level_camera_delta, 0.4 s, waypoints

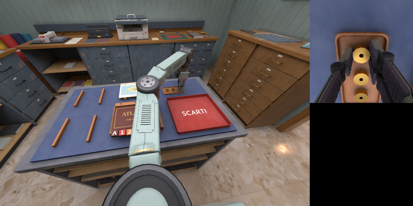R 185 472 636, 0 100 0, 16 0 -99, 24. Base. Camera 1350, 0 71 71, 100 0 0

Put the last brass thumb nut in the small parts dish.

R500500500500500500512 B500500500
